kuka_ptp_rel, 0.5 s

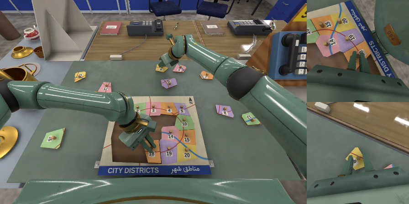R joints 79 8 -71 41 -123 58 -28, 728 -56 39, 44 37 -82, 65 -76 0, 29. L joints 79 33 -99 127 104 -66 158, 258 9 44, -36 -45 -82, -78 63 0, 10. Torso joints 278. Base. Head 0 57. Camera 161 0 499, 54 0 -84, 0 -100 0

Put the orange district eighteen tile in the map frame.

R: PTP_REL {A1 -0.59, A2 -1.06, A3 -0.04, A4 -2.15, A5 0.28, A6 -0.98, A7 -0.93}
R: GRIP(0.0)
L: PTP_REL {A1 -0.90, A2 -0.82, A3 -0.45, A4 -0.79, A5 -1.23, A6 0.40, A7 0.09}
L: GRIP(28.4)
